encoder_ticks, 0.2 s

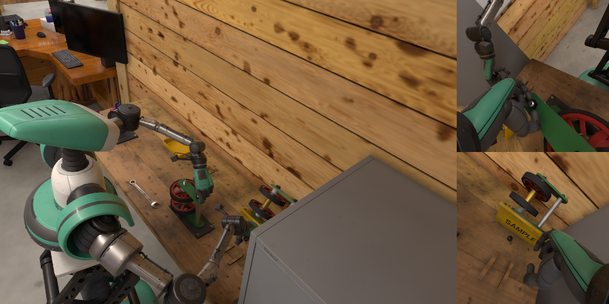R joints 59 57 -70 100 50 -54 39, 542 -220 122, -2 1 -100, 98 18 -2, 17, tips 17 25 107, 17 69 108, 6 44 74, -10 40 66, -21 39 60. L joints 85 36 -93 91 112 -59 -55, 451 23 175, -1 2 -100, 18 98 2, 13, tips 17 -27 106, 17 -67 107, 6 -43 74, -10 -40 64, -21 -39 58. Torso joints 317. Base. Camera 6 -877 1218, 42 67 -62, 87 -49 7
2716,2692,1252,3186,2612,1438,2488,17,17,25,107,17,69,108,6,44,74,-10,40,66,-21,39,60,3014,2458,987,3080,3326,1379,1424,13,17,-27,106,17,-67,107,6,-43,74,-10,-40,64,-21,-39,58,317,0,0,2048

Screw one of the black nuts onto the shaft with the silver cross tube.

2717,2692,1252,3185,2613,1438,2487,17,17,24,107,17,70,108,7,44,74,-10,40,66,-21,39,60,3067,2520,912,3205,3171,1540,1783,16,17,-26,107,17,-70,109,6,-43,75,-10,-40,66,-21,-39,60,317,0,0,2048
